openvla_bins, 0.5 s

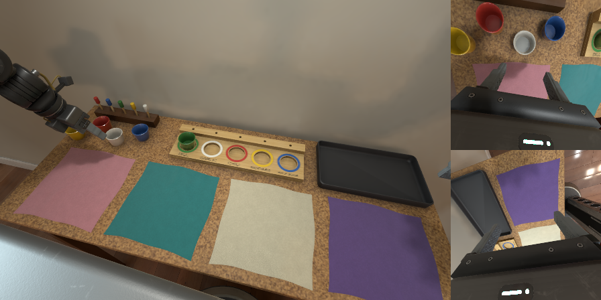R 413 90 383, 1 63 78, -26 75 -60, 110. L -410 -54 667, 21 42 88, 91 24 -33, 78. Base. Head 16 51. Camera 1447, 0 -63 -78

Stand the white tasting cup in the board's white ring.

128 128 128 128 128 128 255 140 109 128 129 126 145 180 128 128 128 128 128
